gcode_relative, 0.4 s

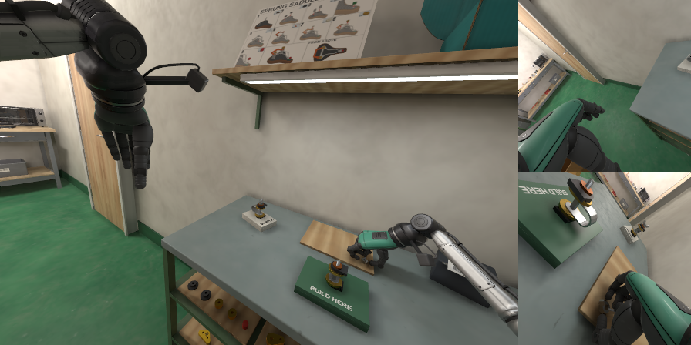R 378 -634 866, 12 -18 -98, 85 53 1, 15, tips 17 25 106, 17 68 108, 6 43 74, -10 40 66, -21 39 59. L 563 -28 1164, 0 0 -100, -100 0 0, 96, tips 15 12 123, 21 -106 124, 4 -106 125, -13 -107 122, -28 -104 102. Base. Camera 173 -48 1279, 81 -52 -27, -51 -85 10

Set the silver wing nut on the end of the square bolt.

T1 G91 G1 X0.0 Y0.0 Z0.0 A0.0 B0.0 C0.0 S6.9
T1 M100 (thumb) -0.1 5.1 0.1
T1 M100 (index) 0.5 -8.2 0.1
